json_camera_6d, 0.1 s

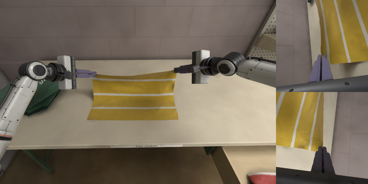R 195 -108 667, -39 -7 92, -2 -100 -8, 2. L -221 -88 662, 44 -8 89, 1 100 9, 2. Base. Head 0 40. Camera 1336, 0 -77 -64
{"right": {"position": [0.195, -0.108, 0.667], "rotation": [-0.920, 0.049, -0.390, -0.018, -0.996, -0.083], "gripper": 0.002}, "left": {"position": [-0.221, -0.088, 0.662], "rotation": [0.896, 0.035, -0.443, 0.006, 0.996, 0.091], "gripper": 0.002}, "base": [0.000, 0.000, 0.000], "head": [0.000, 0.696]}

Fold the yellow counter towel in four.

{"right": {"position": [0.195, -0.111, 0.684], "rotation": [-0.921, 0.048, -0.386, -0.016, -0.996, -0.086], "gripper": 0.004}, "left": {"position": [-0.221, -0.091, 0.678], "rotation": [0.897, 0.036, -0.441, 0.006, 0.996, 0.091], "gripper": 0.004}, "base": [0.000, 0.000, 0.000], "head": [0.000, 0.695]}
